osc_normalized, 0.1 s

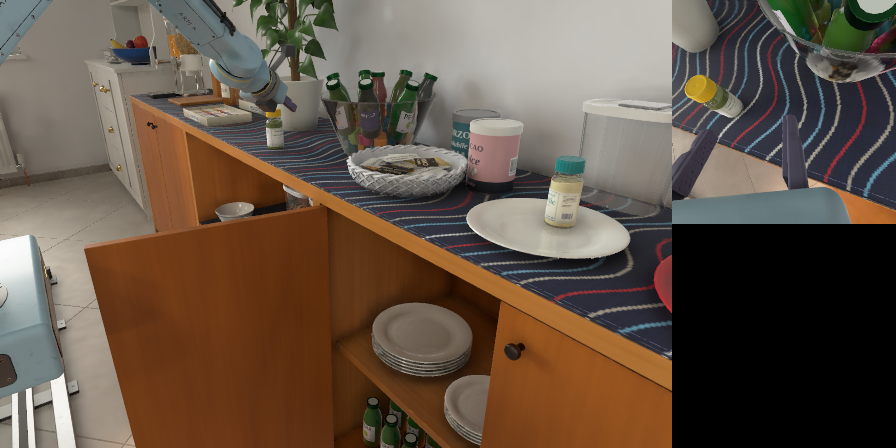R 719 278 516, 75 34 -56, 41 -91 0, 72. Base. Camera 215 -663 676, 51 77 -39, 83 -56 -2

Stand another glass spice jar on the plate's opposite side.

[0.004, 0.142, -0.010, -0.002, -0.004, 0.053, -0.99, 0.000, 0.000, 0.000]
